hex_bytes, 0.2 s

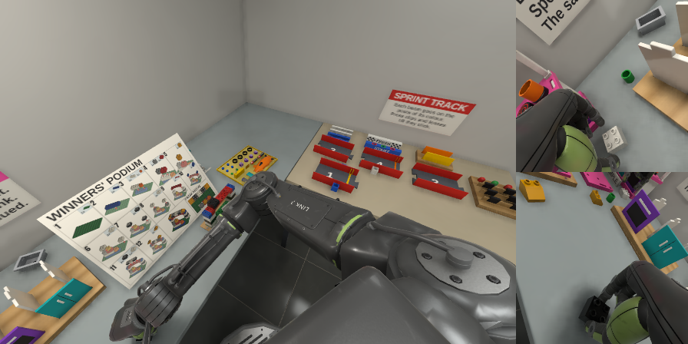R -289 632 64, 0 100 0, -99 0 -13, 15, tips 17 25 124, 15 64 125, 6 45 63, -10 43 56, -22 42 51. L -717 593 -51, 0 100 1, 71 0 -71, 28, tips 15 -17 124, 15 -76 126, 6 -44 74, -10 -40 66, -22 -39 59. Base. Camera 1432, 0 70 72, 100 0 0

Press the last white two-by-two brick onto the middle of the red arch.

800800800800800800FF17E87F880A800800800800800800800800800800800800800800800800800800B68800800800800800800800800800800800800800800800800800800
